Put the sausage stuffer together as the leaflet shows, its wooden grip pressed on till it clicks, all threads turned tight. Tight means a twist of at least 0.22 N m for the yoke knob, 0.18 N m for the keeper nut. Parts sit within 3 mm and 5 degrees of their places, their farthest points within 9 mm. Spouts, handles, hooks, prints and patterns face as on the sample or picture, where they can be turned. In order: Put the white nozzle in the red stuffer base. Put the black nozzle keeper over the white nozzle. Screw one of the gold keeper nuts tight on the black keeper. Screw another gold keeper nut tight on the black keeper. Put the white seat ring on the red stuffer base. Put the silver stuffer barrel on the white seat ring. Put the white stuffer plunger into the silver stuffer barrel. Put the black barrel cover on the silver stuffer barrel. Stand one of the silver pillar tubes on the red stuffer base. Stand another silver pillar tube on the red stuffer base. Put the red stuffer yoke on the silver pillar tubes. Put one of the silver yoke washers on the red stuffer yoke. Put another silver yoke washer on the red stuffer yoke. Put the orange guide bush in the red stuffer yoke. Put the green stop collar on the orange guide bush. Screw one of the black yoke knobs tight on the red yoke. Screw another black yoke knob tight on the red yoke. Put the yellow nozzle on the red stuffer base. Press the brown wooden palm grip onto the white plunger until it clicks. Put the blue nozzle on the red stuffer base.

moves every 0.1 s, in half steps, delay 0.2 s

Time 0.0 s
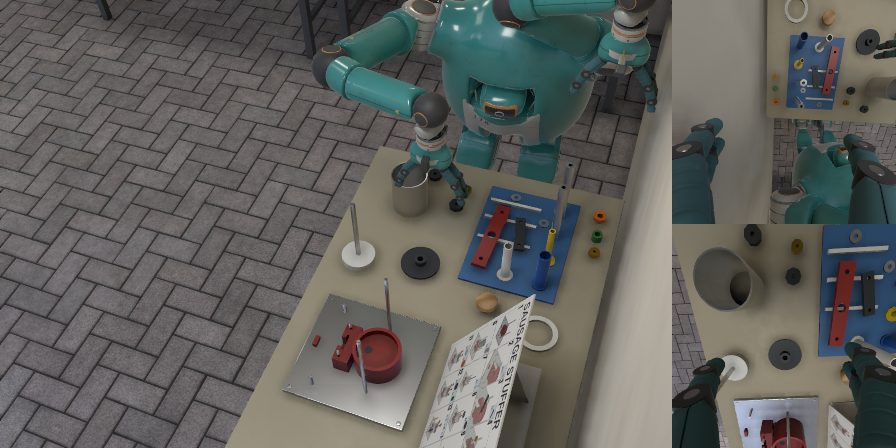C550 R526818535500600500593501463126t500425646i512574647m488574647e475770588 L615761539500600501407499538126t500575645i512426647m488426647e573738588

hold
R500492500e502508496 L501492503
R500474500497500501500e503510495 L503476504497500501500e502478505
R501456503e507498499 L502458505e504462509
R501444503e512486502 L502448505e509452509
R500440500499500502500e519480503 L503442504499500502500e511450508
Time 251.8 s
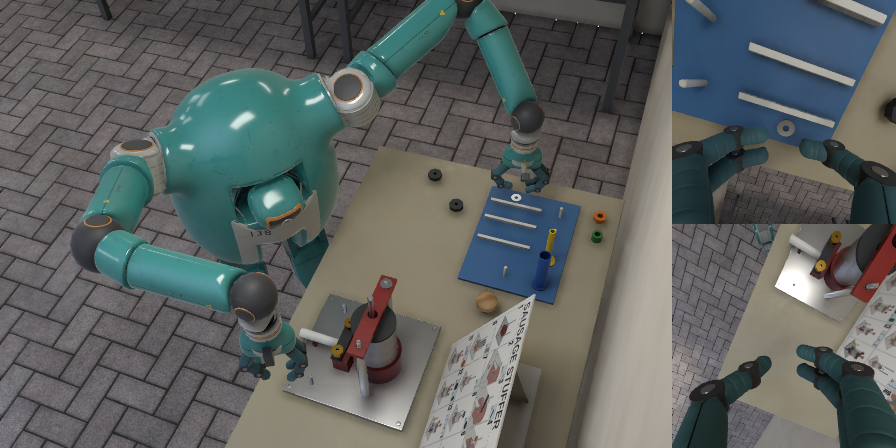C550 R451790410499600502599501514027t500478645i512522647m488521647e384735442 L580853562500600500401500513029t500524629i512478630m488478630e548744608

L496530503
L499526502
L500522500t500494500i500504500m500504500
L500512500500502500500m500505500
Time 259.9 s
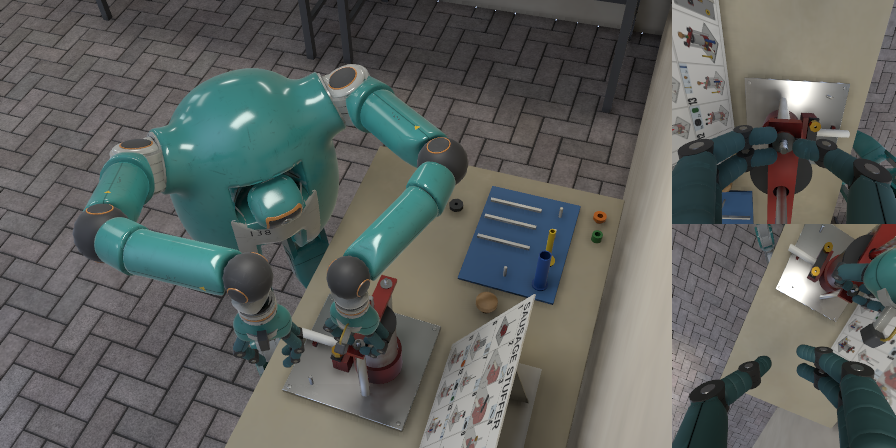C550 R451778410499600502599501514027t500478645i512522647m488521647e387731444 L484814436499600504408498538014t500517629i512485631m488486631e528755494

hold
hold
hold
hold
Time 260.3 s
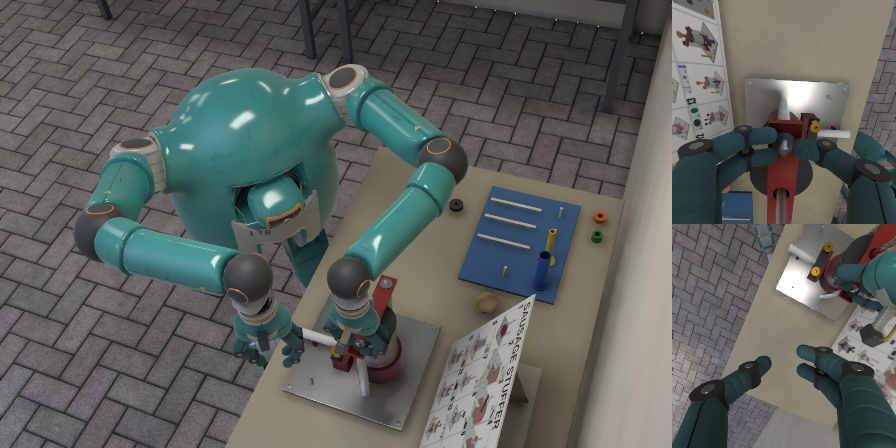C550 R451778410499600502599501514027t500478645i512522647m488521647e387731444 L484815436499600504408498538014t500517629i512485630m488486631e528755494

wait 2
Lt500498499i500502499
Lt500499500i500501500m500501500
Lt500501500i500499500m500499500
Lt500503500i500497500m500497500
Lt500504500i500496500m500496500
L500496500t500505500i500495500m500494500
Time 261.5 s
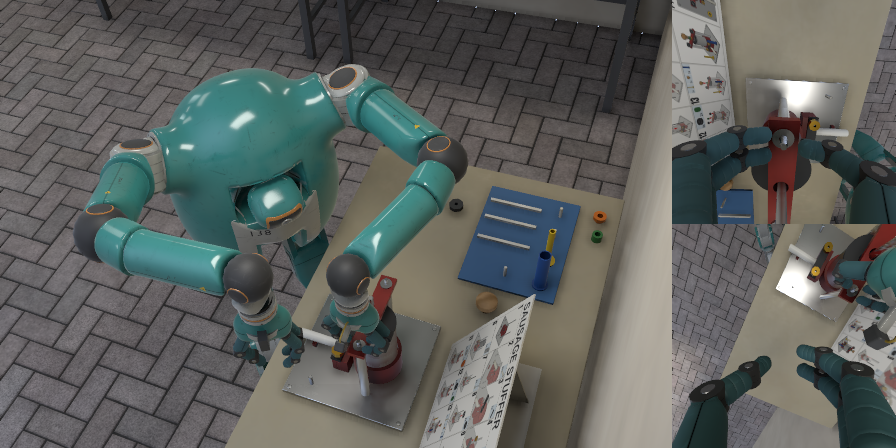C550 R451778410499600502599501514027t500478645i512522647m488521647e387731444 L484811436500600504408498538025t500522629i512480630m488480631e528754494

L500474500
hold
hold
hold
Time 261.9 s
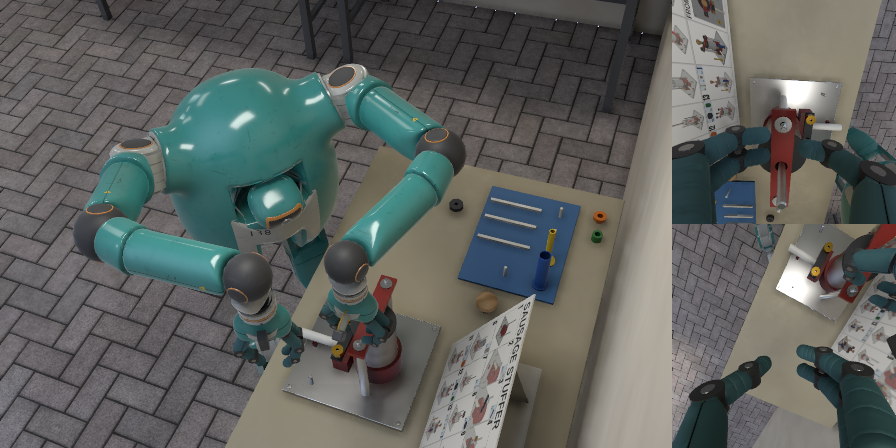C550 R451778410499600502599501514027t500478645i512522647m488521647e387731444 L484804436499600504408498538026t500522629i512479630m488479631e527749495

Li500500501
Lt500506506i500494506m500494505
Lt500522515i500478515m500478514
Lt500536517i500460516m500459516
Lt500541510i500456509m500456509
Li500470501
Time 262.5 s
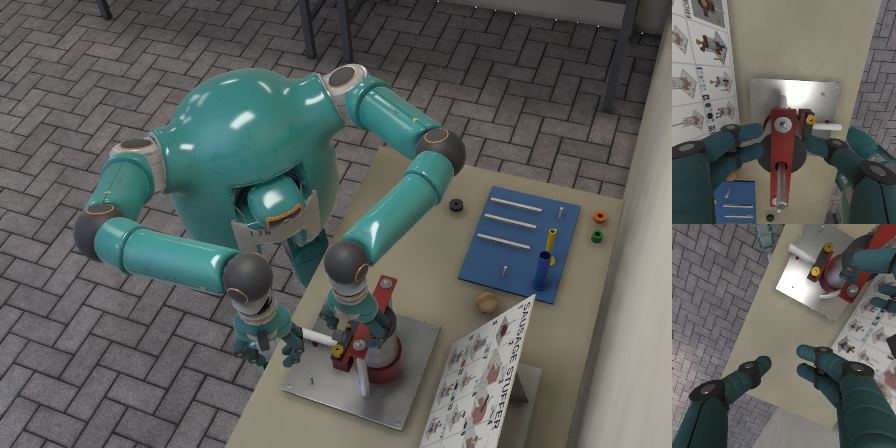C550 R451778410499600502599501514027t500478645i512522647m488521647e387731444 L484804436500600504408498538054t500536641i512465642m488465642e527749495

Lt500518498i500486498m500485498
Lt500508498m500495499
hold
L500496500500498500500t500497499i500503500m500504500
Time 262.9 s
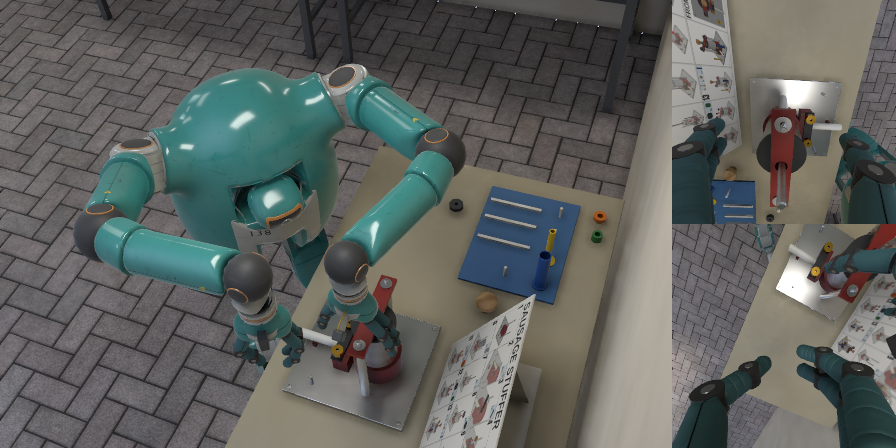C550 R451778410499600502599501514027t500478645i512522647m488521647e387731444 L484804436500600504408498538126t500573647i512427647m488427647e527749495

L500480500500486500500t500488500i500511500m500512500
L504460502498472499500i500511500m500511500
L514446512498456499500t500490499i500510499m500511499
L526442523501444498500t500493499i500510499m500511499
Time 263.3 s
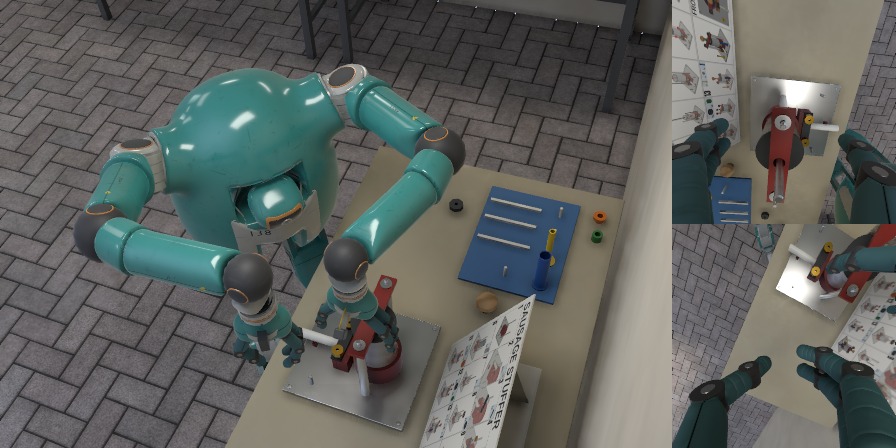C550 R451778410499600502599501514027t500478645i512522647m488521647e387731444 L484801436499600504405498531115t500567646i512435647m488435647e527748495

L548458537501438498500t500494500i500511500m500511500
L566478551499436497500t500495500i500512500m500512500
L578494562501434498500t500494500i500512500m500513500
L581498565501434498500t500492500i500512500m500512500e565486575
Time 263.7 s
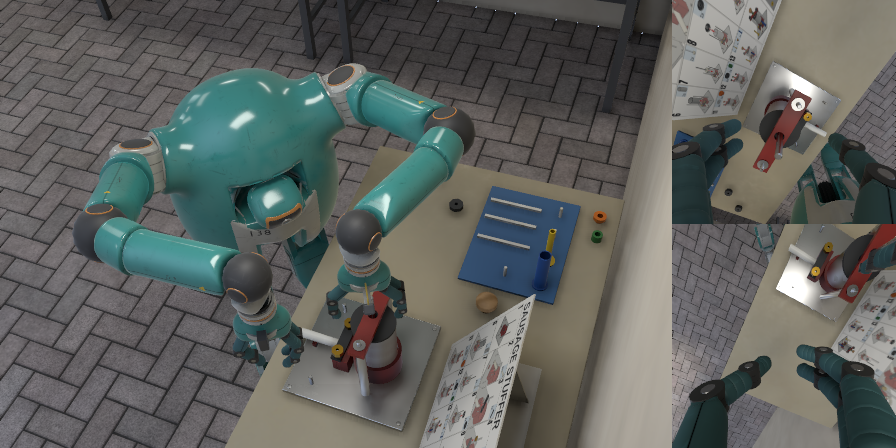C550 R451778410499600502599501514027t500478645i512522647m488521647e387731444 L492790442500600503401500489092t500557646i512448647m488448646e532742501

L582500563501436498500t500491500i500512500m500512500e558488578
L582500563501436498500t500491500i500512500m500512500e553492580
L583502566501434498500t500491500i500512500m500512500
L581502565500434500500t500491500i500511500m500506500
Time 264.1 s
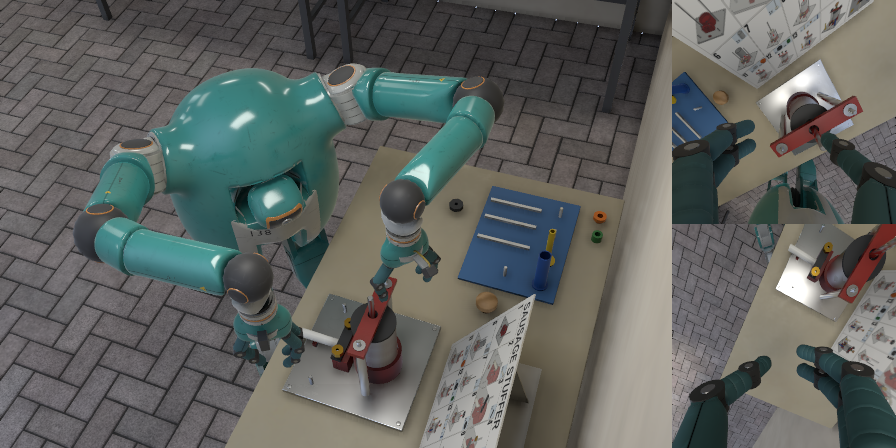C550 R451777410499600502599501514027t500478645i512522647m488521647e387731444 L510790456500600503418501443068t500548646i512462647m488463647e546739516

L582498563500436500500t500489500i500505500m500505500
L582500563501436498500t500488500i500504500m500504500
L582500563501436498500i500501500m500501500
L584500564501436498500t500498499i500504499m500504499
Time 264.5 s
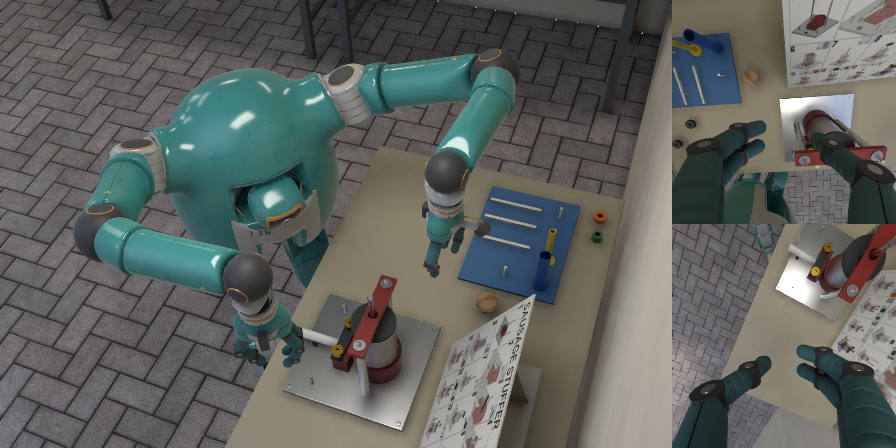C550 R451778410499600502599501514027t500478645i512522647m488521647e387731444 L528790470499600502455501411047t500536646i512473647m488472647e556739536

L583502566501436498500t500497500i500501500m500501500
L583502566501434498500t500497500i500502500m500501500
L581500565501434498500t500494499i500503500m500503500e502502573
L582500563501436498500t500499500i500501500m500501500e499502567
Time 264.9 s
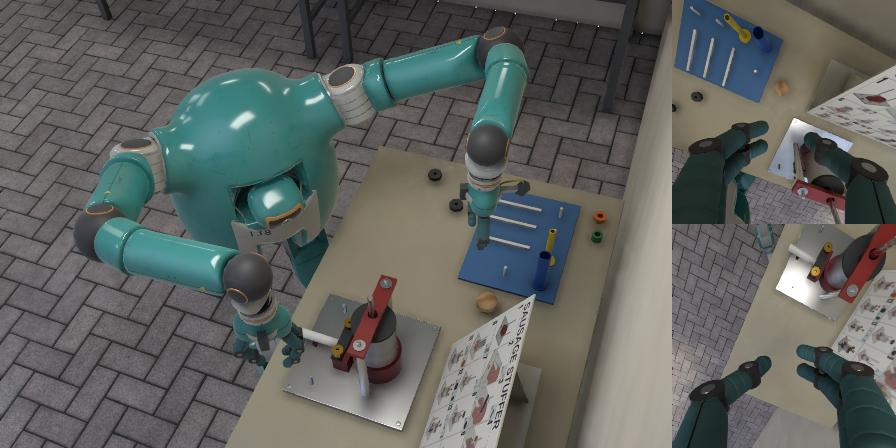C550 R451778410499600502599501514027t500478645i512522647m488521647e387731444 L547790484499600502504502400038t500530645i512475646m488475646e561741554

L582500563501436498500t500499500i500498500m500499500e498506560
L582502563501436498500
L582502563501436498500
L579508564501436498500
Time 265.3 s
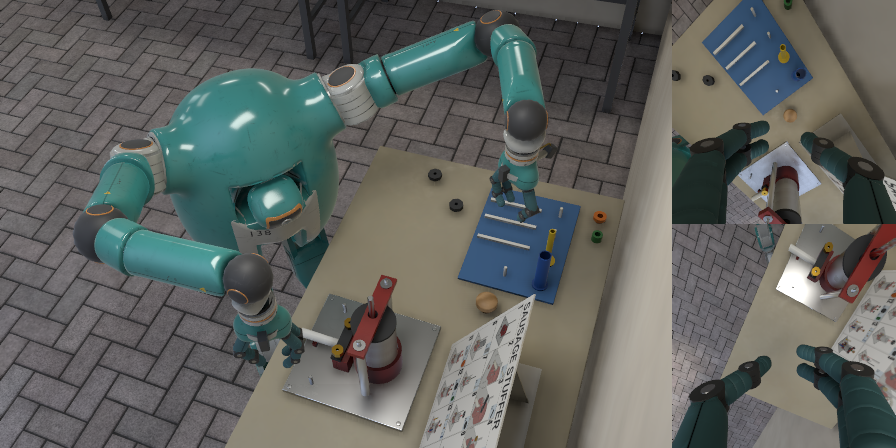C550 R451778410499600502599501514027t500478645i512522647m488521647e387731444 L565790498499600502551502414034t500527645i512476646m488475646e562742569

L577520561501436498500
L570532555501436498500
L566548551501436498500
L561560548499436497500
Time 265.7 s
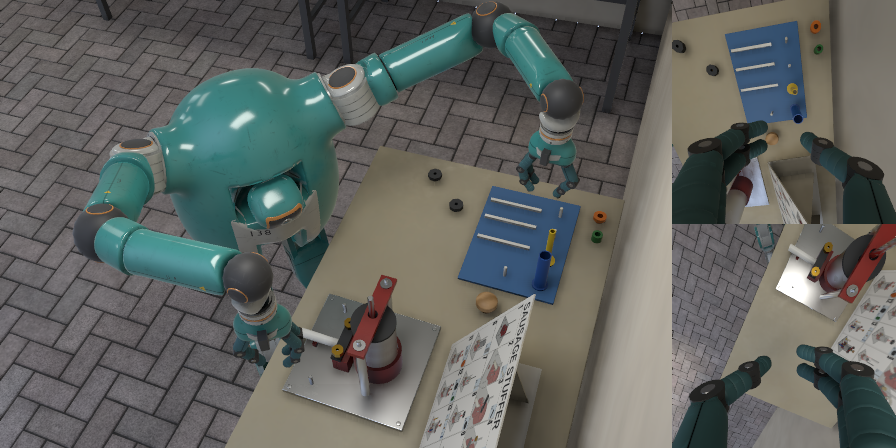C550 R451778410499600502599501514027t500478645i512522647m488521647e387731444 L583793511499600502586502449035t500527645i512474647m488474646e560744580

L557570546501436498500
L556574543501436498500
L556578543499436497500
L555578545499434497500
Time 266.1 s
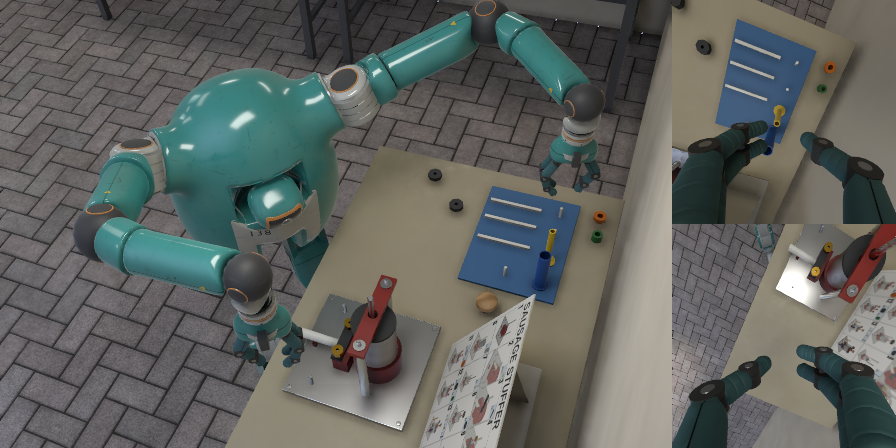C550 R451778410499600502599501514027t500478645i512522647m488521647e387731444 L596807521499600502600501496035t500527645i512474647m488474646e560746585

L555576545499436497500
L556576543501436498500
L556576543501436498500
L556576543499436497500
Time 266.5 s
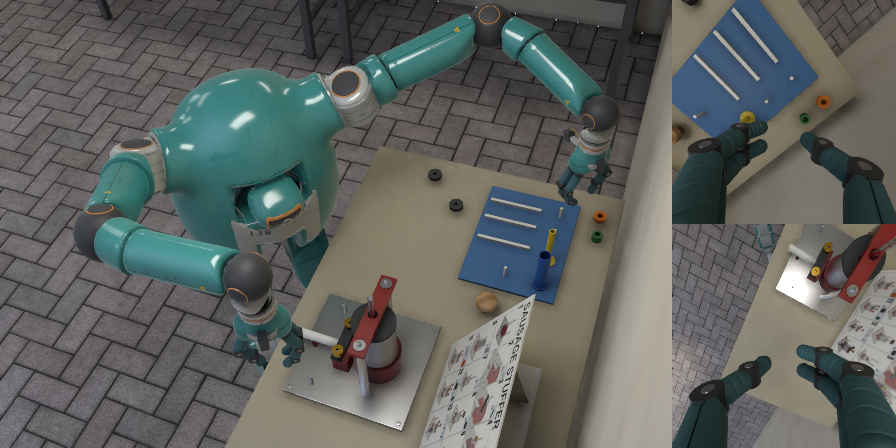C550 R451778410499600502599501514027t500478645i512522647m488521647e387731444 L609824531499600501590500544035t500527645i512474647m488474646e560748585

L555574542499436497500e512520464
L551570540499440497500
L544554532499452497500
L532542526501464498500
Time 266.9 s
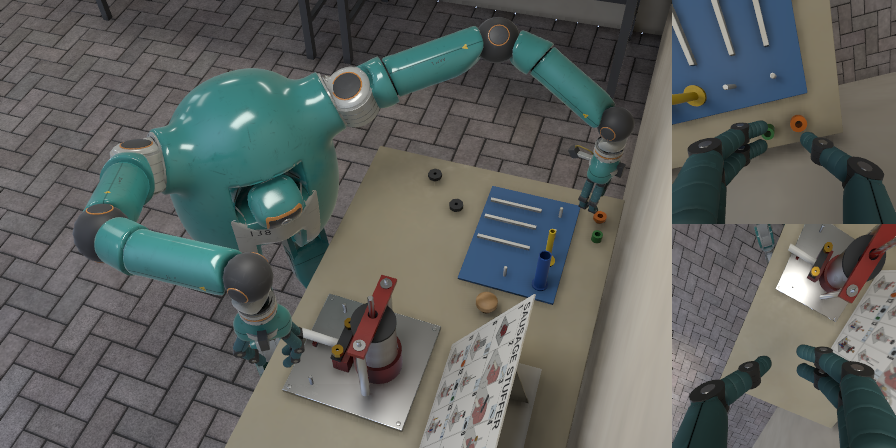C550 R451778410499600502599501514027t500478645i512522647m488521647e387731444 L621841540499600501558500581035t500527645i512474647m488474646e563752578

L518524514499480497500
L504508505500494500500
hold
hold
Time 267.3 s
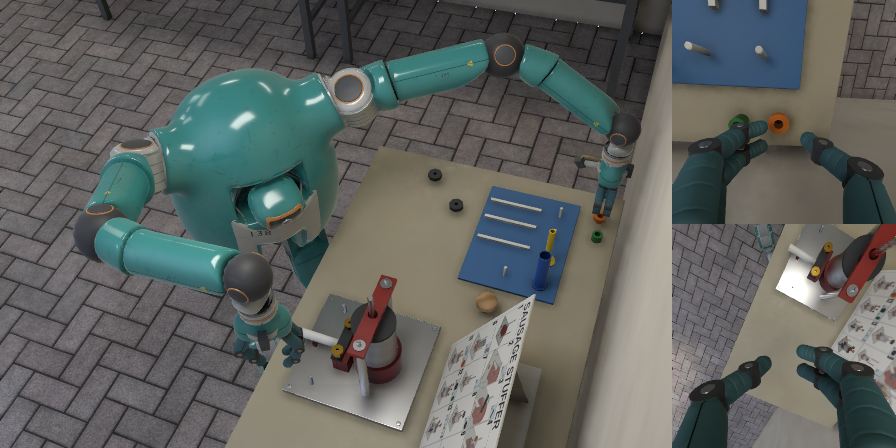C550 R451778410499600502599501514027t500478645i512522647m488521647e387731444 L627849545500600500538500593035t500527645i512474647m488474646e565758572

L498524495
L497544492
L497550492
L499540497t500496500i500504500m500504500
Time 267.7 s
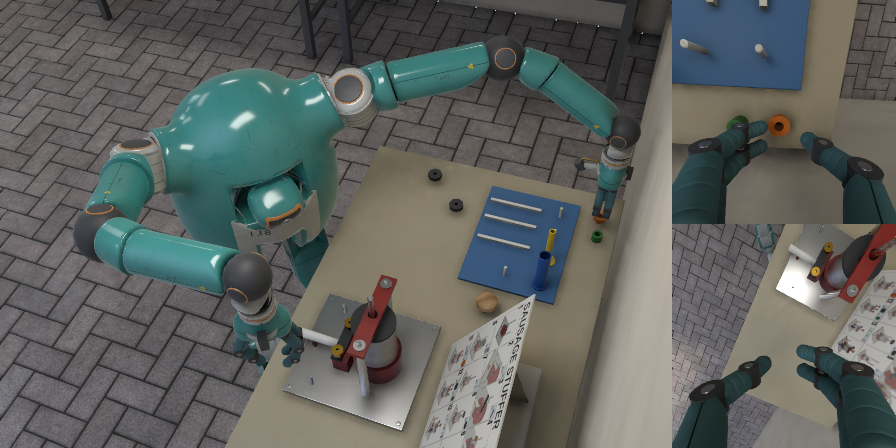C550 R451778410499600502599501514027t500478645i512522647m488521647e387731444 L626853544499600501538500592035t500527645i512474647m488474646e566759571

L500522500i500505500
Lt500496500i500505500m500504500
Lt500496500i500505500m500504500
Lt500496500i500505500m500504500
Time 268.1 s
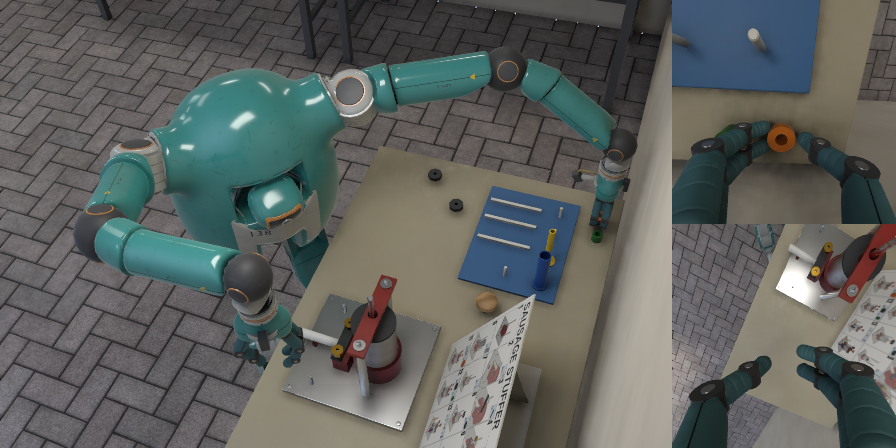C550 R451778410499600502599501514027t500478645i512522647m488521647e387731444 L626860543499600501538500592028t500523645i512478647m488477646e567764568

Lt500496500i500505500m500504500
Lt500501500i500500499m500505500
Lt500498499i500502499m500501499
Lt500494498i500504499m500503499
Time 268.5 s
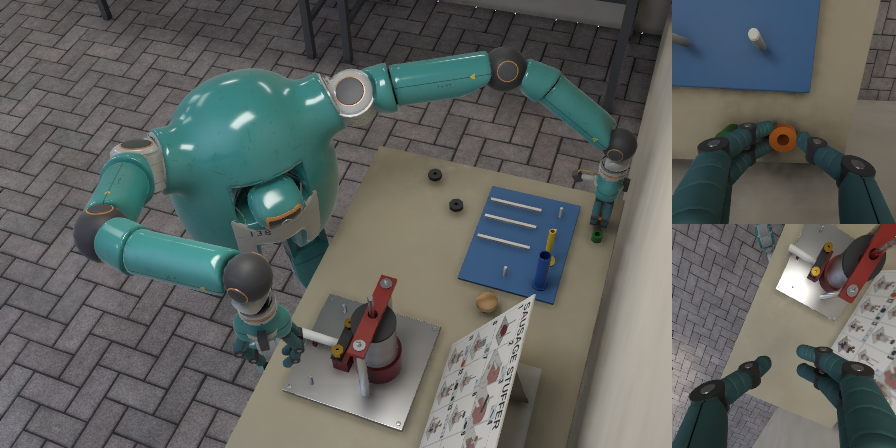C550 R451778410499600502599501514027t500478645i512522647m488521647e387731444 L626859543499600501538500592022t500521646i512482647m488481647e567764568

Lt500492498i500505499
hold
Lm500504498
Li500506498m500505498
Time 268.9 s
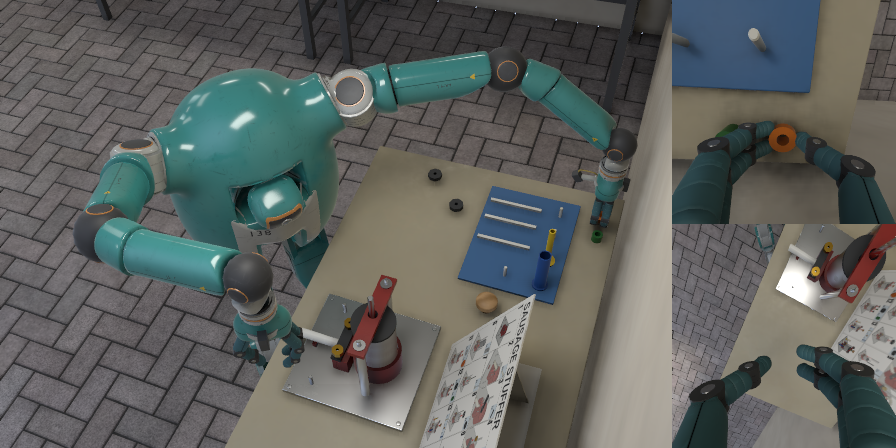C550 R451778410499600502599501514027t500478645i512522647m488521647e387731444 L626859543499600501538500592021t500519645i512482647m488481647e567764568

L498496499t500494498
L496476498
L493450496500502500500t500493498
L476430485500510500500m500505499
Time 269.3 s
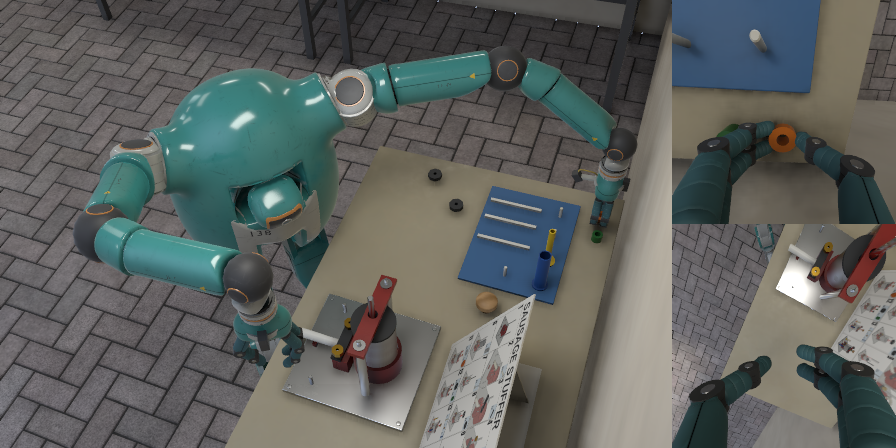C550 R451778410499600502599501514027t500478645i512522647m488521647e387731444 L626859543499600501538500592021t500519645i512482646m488481646e567763568

L459422471500520500500
L451418465500524500500
L448418466499524502500t500492497i500507498m500506498
L448416466501524503500t500491497
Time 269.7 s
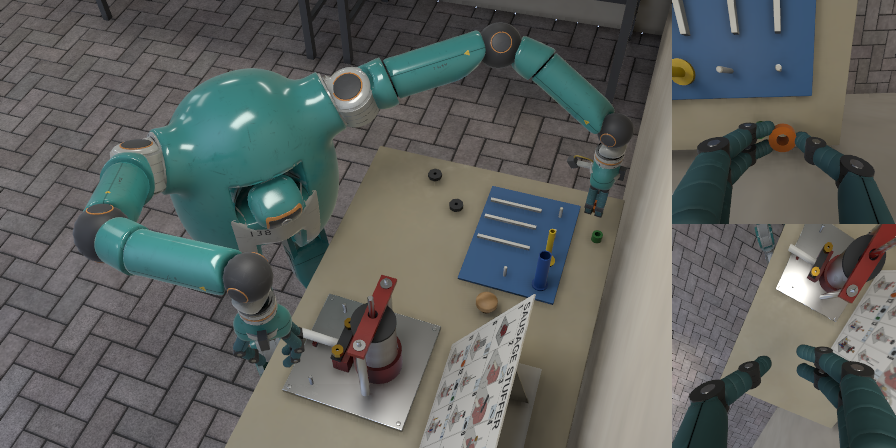C550 R451778410499600502599501514027t500478645i512522647m488521647e387731444 L620843539500600500548499588021t500519645i512482646m488481646e564754576

L449416464501524503500m500507498
L450416462499524502500
L449416464499524502500
L449416464501524503500
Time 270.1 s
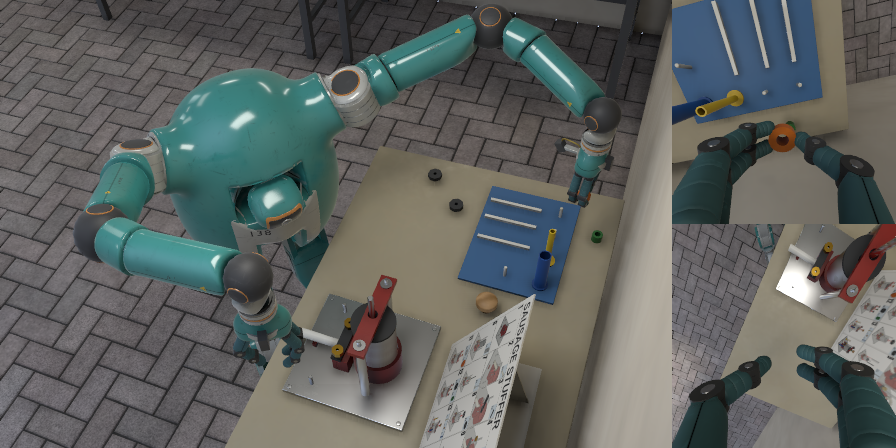C550 R451778410499600502599501514027t500478645i512522647m488521647e387731444 L608824531500600500563500578020t500519645i512482646m488481646e560748585

L449416464502524501500
L449416464500524500500
L445418462499524502500
L439426457501526503500
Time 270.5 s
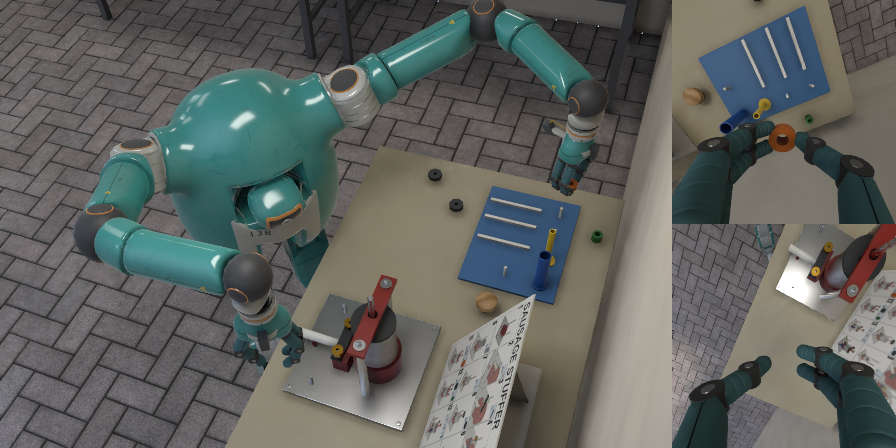C550 R451778410499600502599501514027t500478645i512522647m488521647e387731444 L597805524501600501576499565020t500519645i512482646m488482646e559746588

L433436451501526503500
L424452447499526502500
L419468444500526500500
L414484439500526500500e505486460
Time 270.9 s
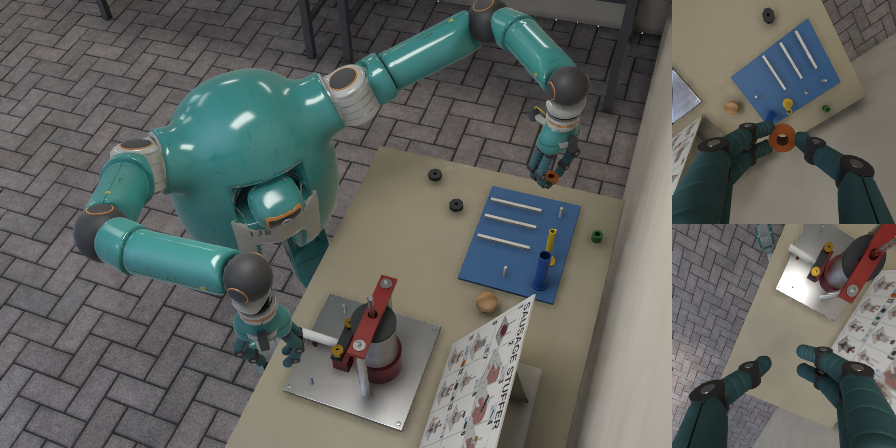C550 R451778410499600502599501514027t500478645i512522647m488521647e387731444 L583789514500600500587500549020t500519645i512482646m488482646e559745585

L413494438499526502500e505484455
L413498438499524502500e505484448
L414502439501524503500
L414500439500524500500
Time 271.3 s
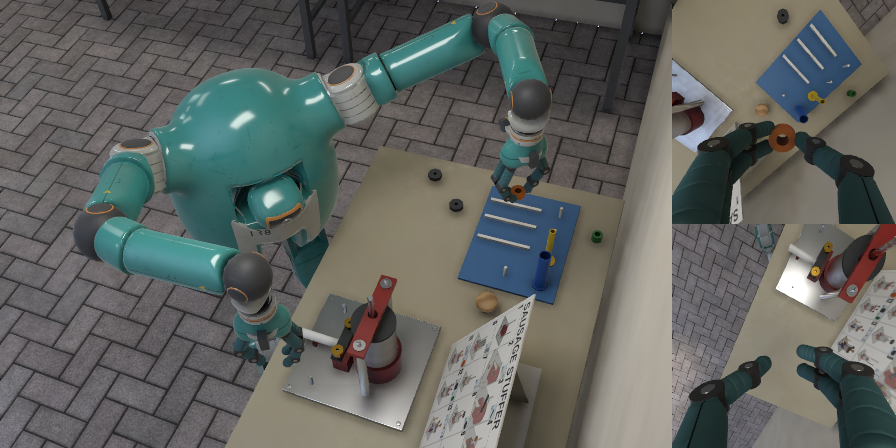C550 R451777410499600502599501514027t500478645i512522647m488521647e387730444 L564786502500600500595500530020t500519645i512482646m488482646e561742577

L413500438500524500500
L413500438499524502500
L414502439499524502500
L414506441499524502500e486482423
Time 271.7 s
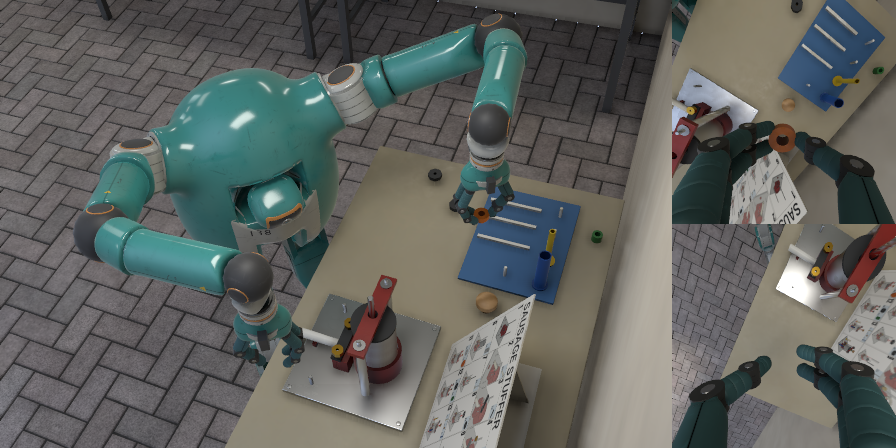C550 R451778410499600502599501514027t500478645i512522647m488521647e387731444 L544786489500600501599499512020t500519645i512482646m488482646e561739562

L412508440499524502500
L413508438500524500500
L414510439500524500500
L414512439497524501500
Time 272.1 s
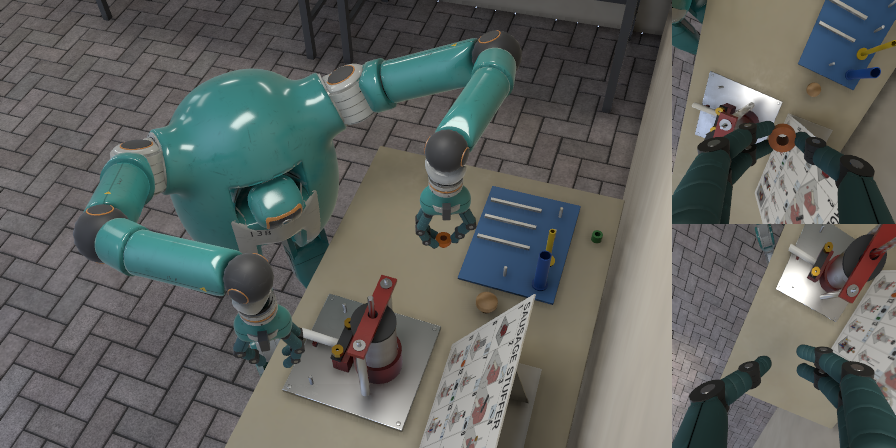C550 R451778410499600502599501514027t500478645i512522647m488521647e387731444 L525788476500600501600500494020t500519645i512482646m488482646e558736545

L415514442497524501500
L415514442500524500500e452496419
L418512441500524500500
L429510449498520499500
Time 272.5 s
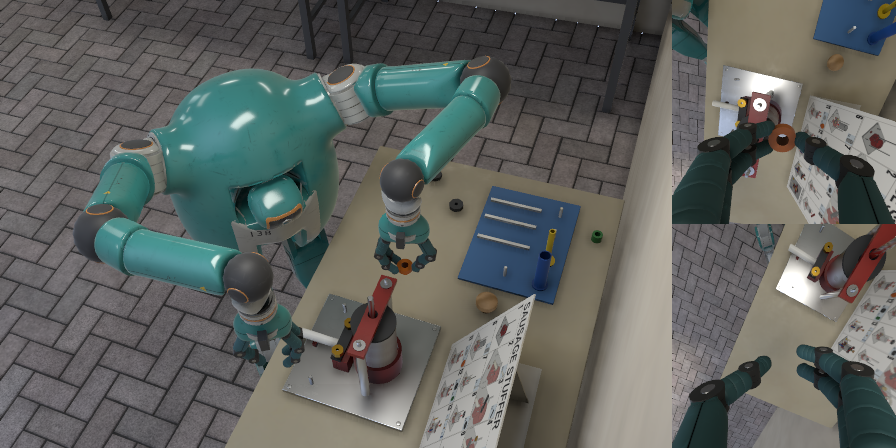C550 R451778410499600502599501514027t500478645i512522647m488521647e387731444 L506790463500600501597500475020t500519645i512482646m488482646e550735526

L447512463500516500500
L472504481
hold
hold
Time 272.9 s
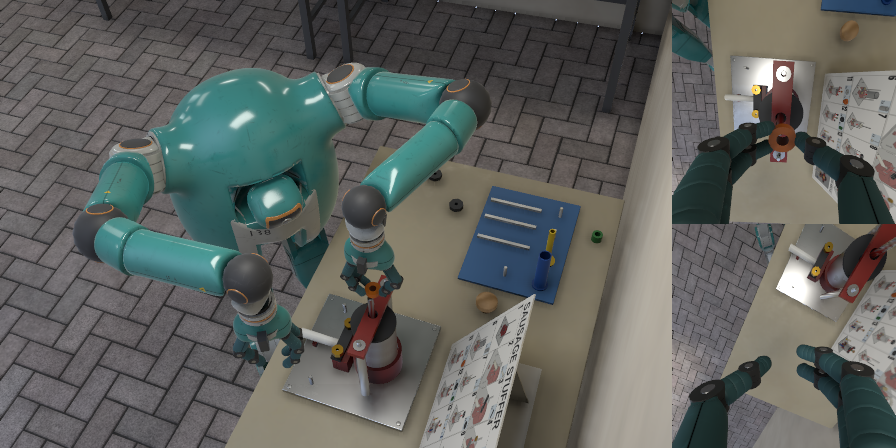C550 R451778410499600502599501514027t500478645i512522647m488521647e387731444 L492793453500600501592500462020t500519645i512482646m488482646e540736511

L502500501499500502500
hold
hold
L500502500
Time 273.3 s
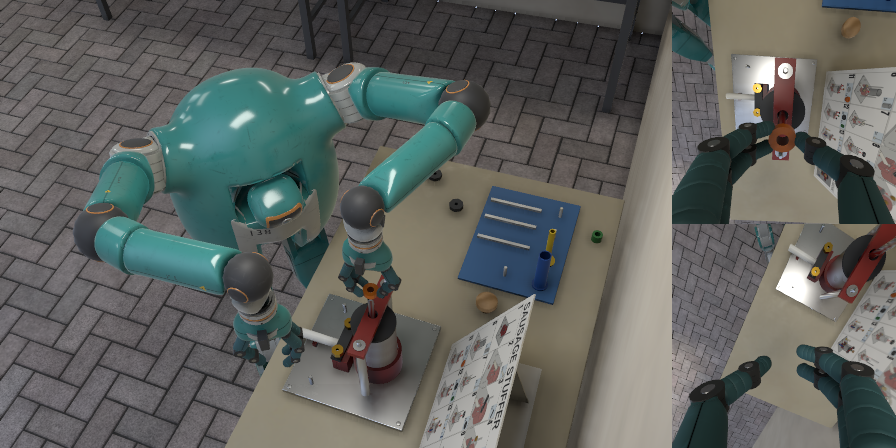C550 R451778410499600502599501514027t500478645i512522647m488521647e387730444 L491793453500600501592501462020t500519645i512482646m488482646e539736511

L497504501
L497506501
L497508501497500501500
L500508500
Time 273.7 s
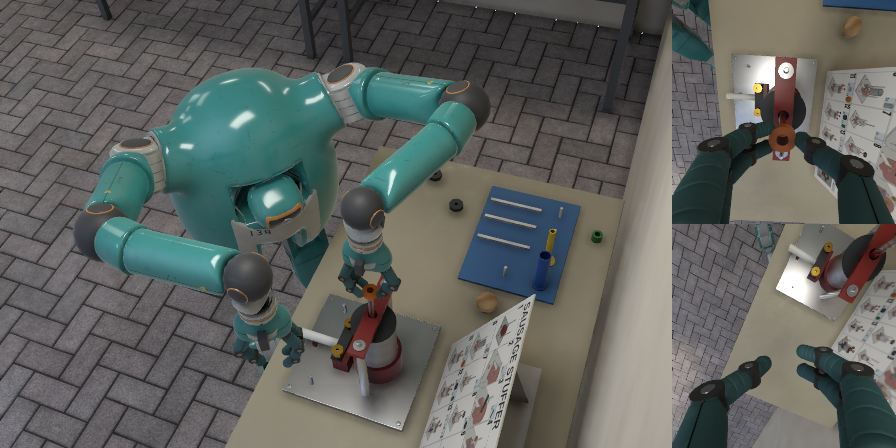C550 R451778410499600502599501514027t500478645i512522647m488521647e387730444 L491793453499600501592501462020t500519645i512482646m488482646e539736511

L502510501500500500500
L500510500
L498510499
L500508500
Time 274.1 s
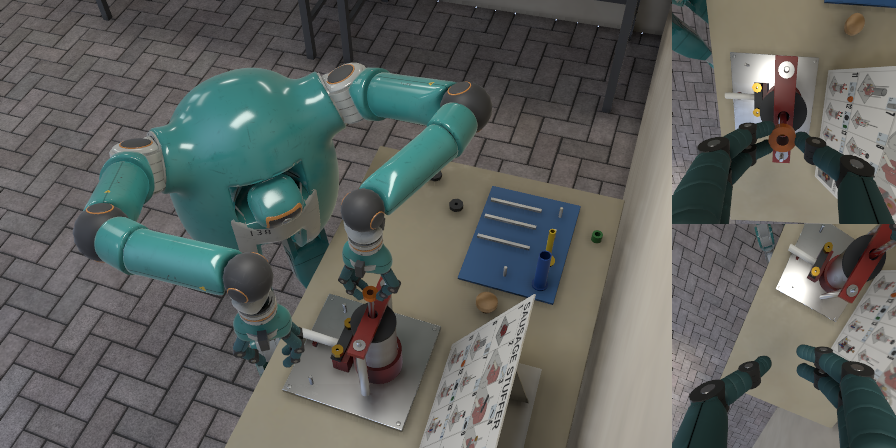C550 R451778410499600502599501514027t500478645i512522647m488521647e387730444 L491795453499600500592501462020t500519645i512482646m488482646e540737511

hold
hold
L500508500
L501522498
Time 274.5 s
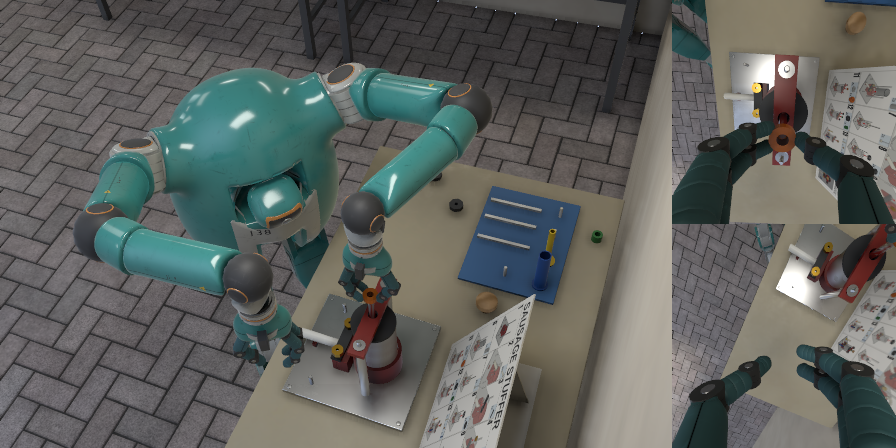C550 R451778410499600502599501514027t500478645i512522647m488521647e387730444 L491797453499600500592501462020t500519645i512482646m488482646e540737510

L501540498
L500550500
L500542500
L500530500
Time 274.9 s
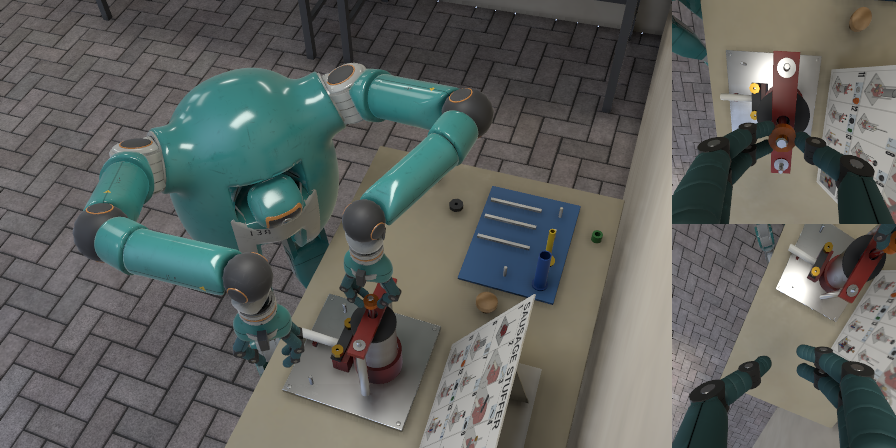C550 R451778410499600502599501514027t500478645i512522647m488521647e387730444 L491803453499600500592501462020t500519645i512482646m488482646e541740510

L500514500
hold
L500500500
hold
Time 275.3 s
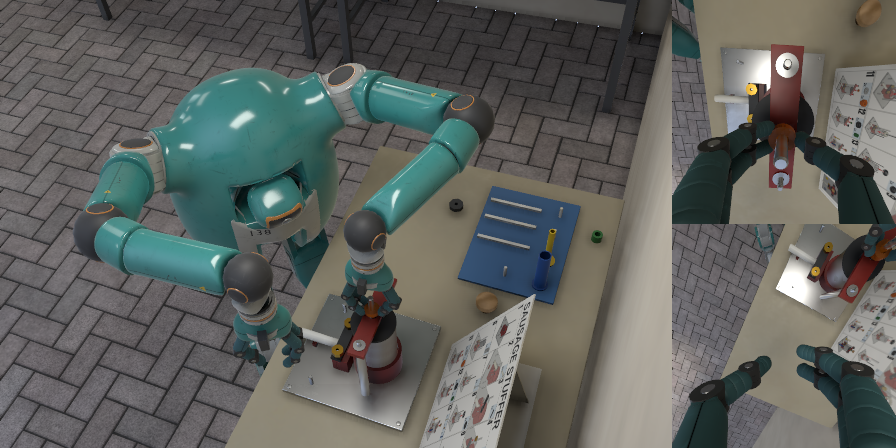C550 R451778410499600502599501514027t500478645i512522647m488521647e387730444 L491808453499600500592501462020t500519645i512482646m488481646e541743509

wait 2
L500502500
L500506500
L500508500
L500508500
L500508500
L500508500
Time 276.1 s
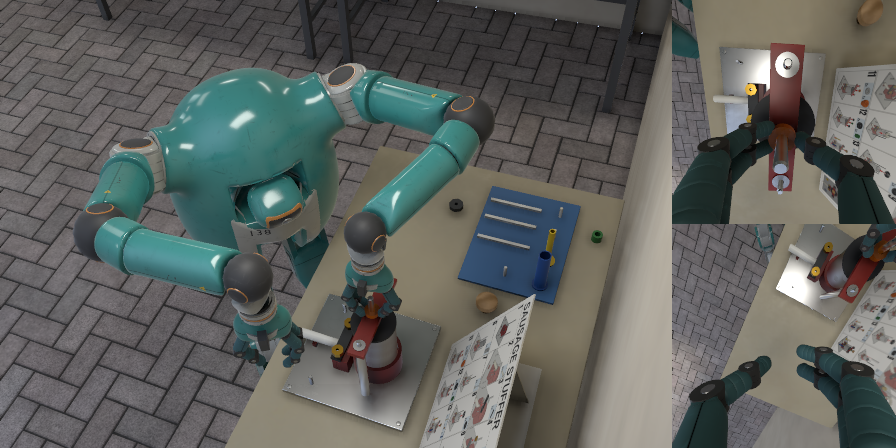C550 R451778410499600502599501514027t500478645i512522647m488521647e387730444 L491809453499600500592501462020t500519645i512482646m488481646e541743509

L500508500
hold
L500500500
hold
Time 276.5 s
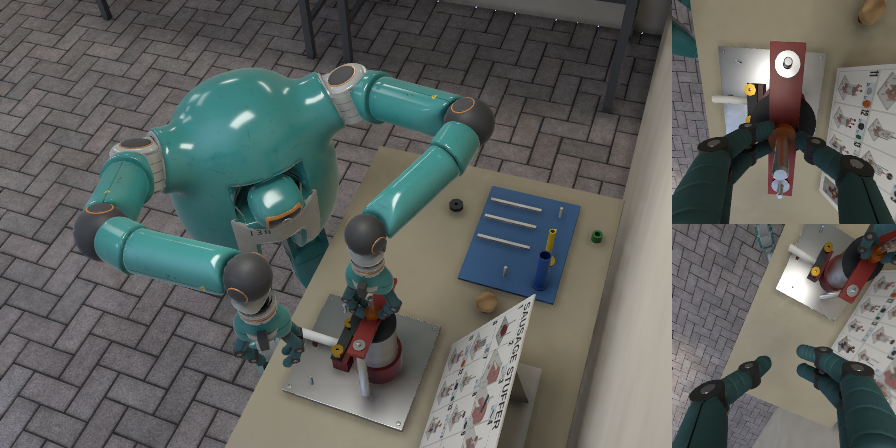C550 R451777410499600502599501514027t500478645i512522647m488521647e387730444 L491811453499600500592501462020t500519645i512482646m488482646e541744509

hold
L500500500
hold
hold
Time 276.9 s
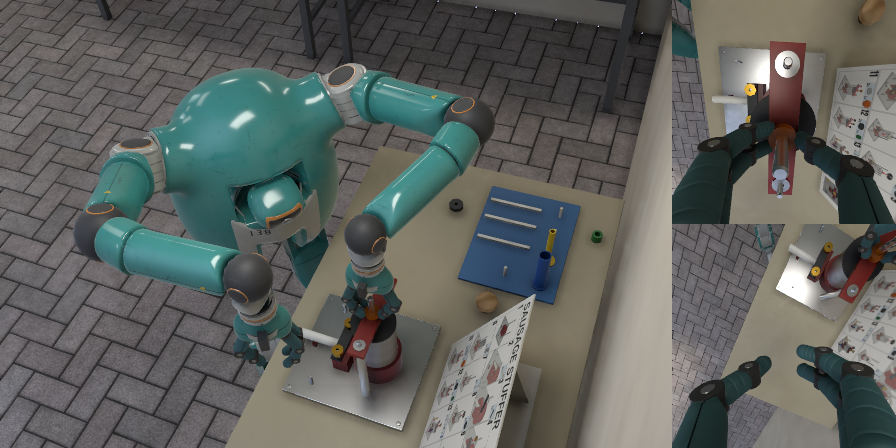C550 R451778410499600502599501514027t500478645i512522647m488521647e387730444 L491810453499600500592501462020t500519645i512482646m488482646e541744509

hold
Lt500495498i500503499m500503499
Lt500501500i500501500m500501500
Lt500502500i500498500m500498500
Lt500502500i500497500m500497500
Lt500503500i500496500m500496500
L500498500t500506500i500493500m500493500
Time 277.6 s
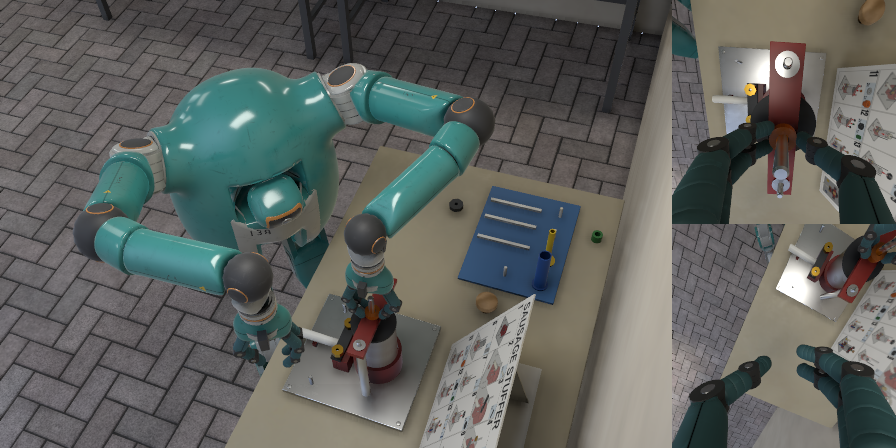C550 R451778410499600502599501514027t500478645i512522647m488521647e387730444 L491810453499600500592501462023t500521645i512481646m488481646e541744509

L500482500m500495500
L500460500
L500442500
L500436500
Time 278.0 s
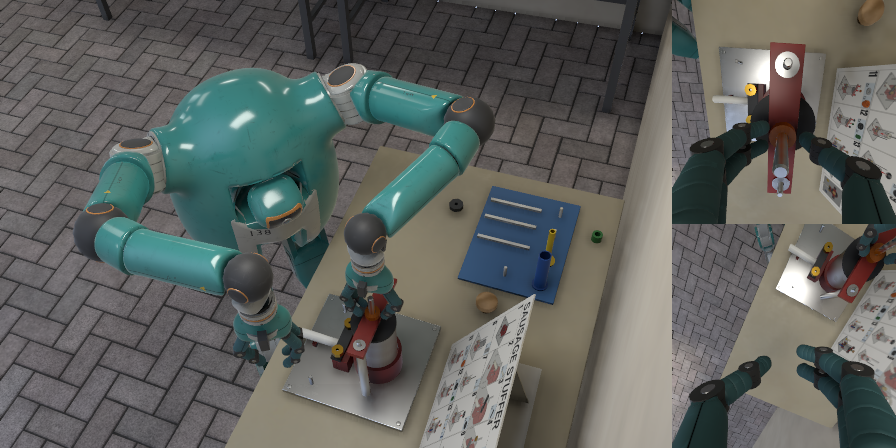C550 R451778410499600502599501514027t500478645i512522647m488521647e387730444 L491809453499600500592501462034t500526645i512475646m488475646e541743509

L500446500
L500460500
L500478500
hold
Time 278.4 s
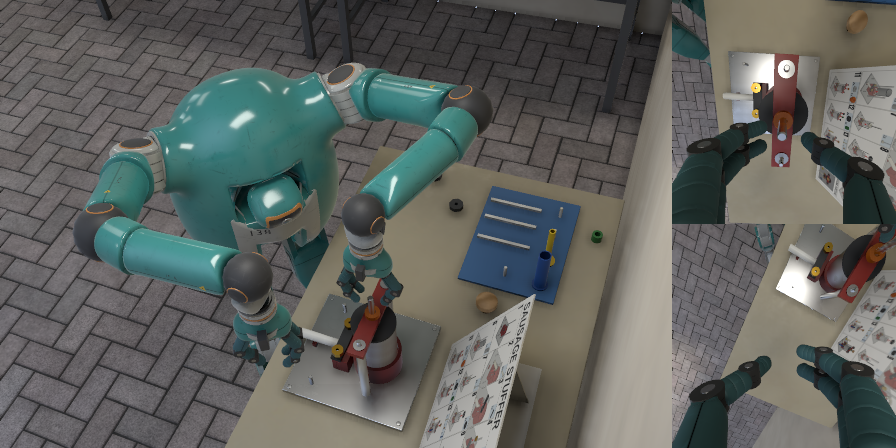C550 R451777410499600502599501514027t500478645i512522647m488521647e387730444 L491797453499600500592501462037t500527645i512474646m488474646e540738510

hold
L509478505500492500500t500496500i500504500m500504500
L522458514500484500500t500497500i500502500m500502500
L551466531500478500500t500497500i500502500m500503500
